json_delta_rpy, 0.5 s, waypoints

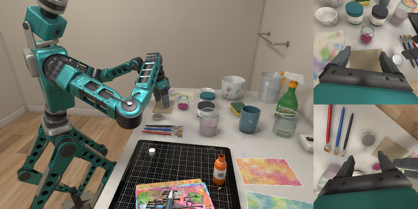R 433 -309 94, 19 0 -98, 10 100 2, 70. L 532 -192 86, 40 -65 -65, -86 -52 -2, 86. Camera -79 -1042 532, 49 75 -45, 83 -56 -3

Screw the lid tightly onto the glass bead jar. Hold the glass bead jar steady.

{"right": {"position": {"x": -15.6, "y": 20.6, "z": -14.1}, "rotation": {"roll": 0.1, "pitch": 10.7, "yaw": 12.3}}, "left": {"position": {"x": 17.8, "y": -31.7, "z": -6.3}, "rotation": {"roll": -5.2, "pitch": -1.6, "yaw": 3.6}}}
